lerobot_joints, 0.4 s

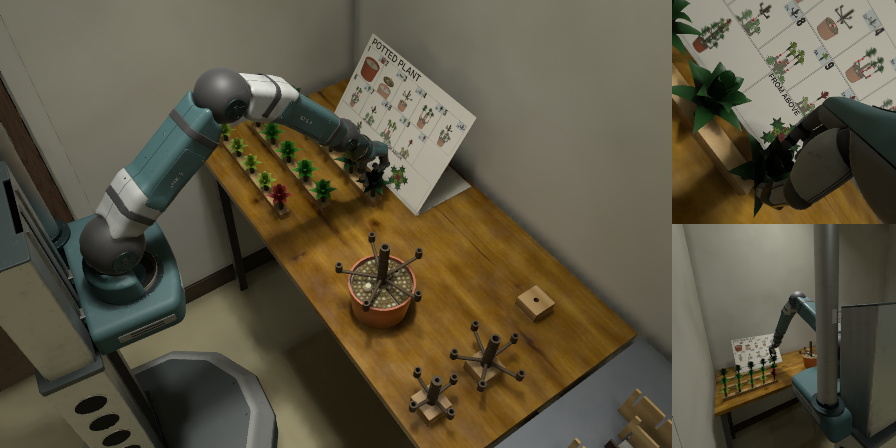R joints -9 45 93 5 -10, 695 113 844, 3 -10 -99, 95 30 -1, 27, tips 15 16 124, 15 73 125, 6 44 75. Torso joints 598. Base. Camera 104 -806 1976, 29 56 -77, 88 -47 0
{"j1.pos": -9.3, "j2.pos": 45.5, "j3.pos": 92.6, "j4.pos": 4.8, "j5.pos": -10.0, "grip.pos": 28, "thumb_x.pos": 14.9, "thumb_y.pos": 16.5, "thumb_z.pos": 124.5, "index_x.pos": 15.4, "index_y.pos": 73.3, "index_z.pos": 125.5, "middle_x.pos": 6.2, "middle_y.pos": 43.7, "middle_z.pos": 74.6, "t1.pos": 597.8, "forward.pos": 0.0, "left.pos": 0.0, "turn_left.pos": 0.0}

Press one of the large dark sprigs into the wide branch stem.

{"j1.pos": -9.3, "j2.pos": 45.5, "j3.pos": 92.6, "j4.pos": 4.8, "j5.pos": -10.0, "grip.pos": 18, "thumb_x.pos": 15.0, "thumb_y.pos": 23.6, "thumb_z.pos": 124.5, "index_x.pos": 15.5, "index_y.pos": 65.5, "index_z.pos": 125.5, "middle_x.pos": 6.2, "middle_y.pos": 43.7, "middle_z.pos": 74.7, "t1.pos": 597.9, "forward.pos": 0.0, "left.pos": 0.0, "turn_left.pos": 0.0}
